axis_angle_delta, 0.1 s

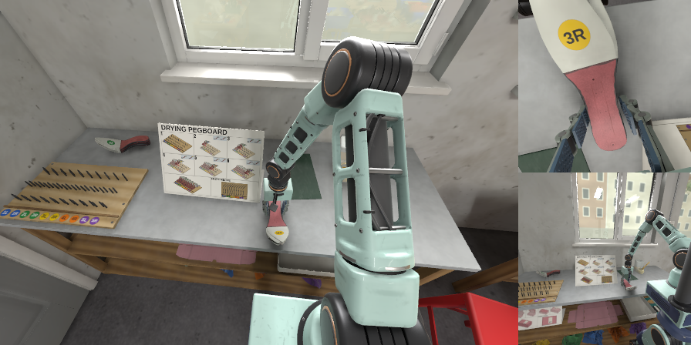R 446 125 22, 5 0 -100, -14 99 0, 56. Base. Head 6 49. Camera -2 143 760, 66 7 -75, 10 -99 0

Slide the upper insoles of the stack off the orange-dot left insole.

position: 0.0 0.0 0.6; rotation: -0.55 0.66 -0.52 0.1
base: 0.0 0.0 0.0
head: -0.2 -0.1
